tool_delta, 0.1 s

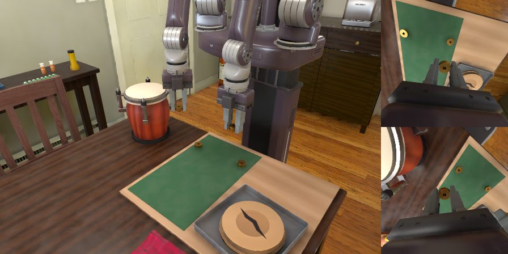R -51 411 831, 0 100 -2, 100 1 2, 28. L 118 423 710, 0 100 -1, 76 -1 -65, 28. Base. Camera 597, -1 51 86, 100 3 0

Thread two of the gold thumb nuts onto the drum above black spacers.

R518460445499501454492 L515451456500501475492 B500500500
